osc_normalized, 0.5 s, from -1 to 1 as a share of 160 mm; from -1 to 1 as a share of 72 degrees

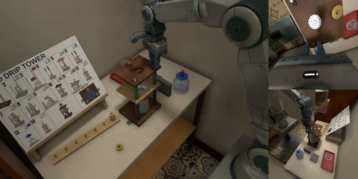R 570 -57 282, 0 1 -100, 96 -27 0, 26. Camera 88 473 844, 54 -46 -70, -69 -72 -7

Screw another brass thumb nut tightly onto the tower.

[0.002, 0.001, 0.000, 0.000, -0.002, -0.414, 1.00]
